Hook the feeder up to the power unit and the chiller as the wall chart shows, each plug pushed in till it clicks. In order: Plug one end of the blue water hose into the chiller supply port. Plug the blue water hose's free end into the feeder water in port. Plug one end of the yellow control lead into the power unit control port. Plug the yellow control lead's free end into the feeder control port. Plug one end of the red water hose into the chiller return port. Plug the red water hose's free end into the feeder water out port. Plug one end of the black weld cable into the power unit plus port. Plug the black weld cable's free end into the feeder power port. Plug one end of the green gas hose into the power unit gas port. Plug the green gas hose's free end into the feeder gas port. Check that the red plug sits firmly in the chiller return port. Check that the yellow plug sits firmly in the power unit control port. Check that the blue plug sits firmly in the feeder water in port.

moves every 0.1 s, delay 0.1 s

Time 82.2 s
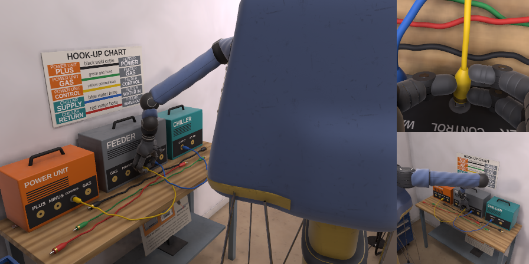C518 R436664609484597516443504418011t500482658i515515660m485516660e533523635

hold
hold
R499499499506501495500
R498499499510501492500
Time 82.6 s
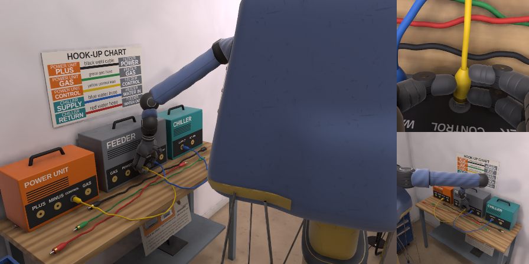C518 R436664609485597517443505418011t500482658i515515660m485516660e533523635

R498499499503500498500
R499498500493500506500
R501498502487500510500
R501498502487500510500
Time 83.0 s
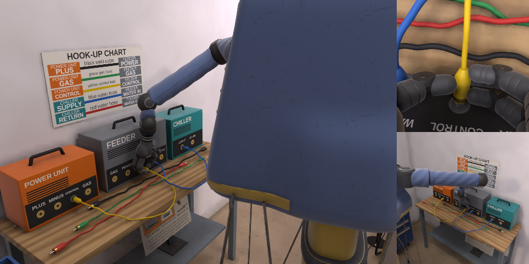C518 R435664609485597517443505418011t500482658i515515660m485515660e531523635

R499498500496500503500e510500502
R498498499506500496500
R497498498508500494500
hold
